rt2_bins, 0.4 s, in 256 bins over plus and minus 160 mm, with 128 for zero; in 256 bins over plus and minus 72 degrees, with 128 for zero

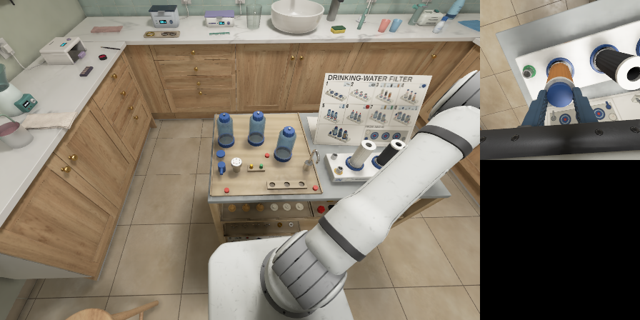R 418 -581 171, 1 0 -100, 26 97 1, 36. Base. Camera -2 143 703, 60 -6 -80, -10 -100 0

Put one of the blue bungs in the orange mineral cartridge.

0 128 128 129 128 128 128 146 128 128 128
